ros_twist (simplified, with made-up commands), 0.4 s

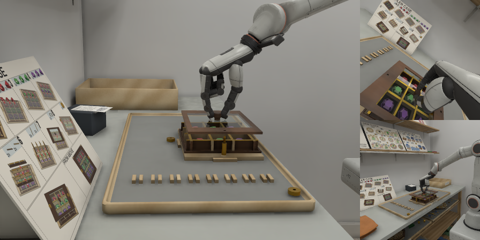R 582 -65 111, 5 3 -100, 100 1 5, 5, tips 21 48 176, 22 85 178, 10 64 89, -15 61 79, -31 59 72. Base. Camera 765 954 332, -7 -97 -23, -100 7 2

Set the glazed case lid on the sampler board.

twist: {linear: {x: 0.001, y: 0.000, z: -0.024}, angular: {x: 0.00, y: 0.00, z: 0.00}}
gripper: {position: 0.000}
thumb: {thumb_x: 0.000, thumb_y: 0.000, thumb_z: 0.000}
index: {index_x: 0.000, index_y: 0.000, index_z: 0.000}
middle: {middle_x: 0.000, middle_y: 0.000, middle_z: 0.000}
ring: {ring_x: 0.000, ring_y: 0.000, ring_z: 0.000}
little: {little_x: 0.000, little_y: 0.000, little_z: 0.000}
cmd_vel: {linear: {x: 0.000, y: 0.000}, angular: {z: 0.000}}
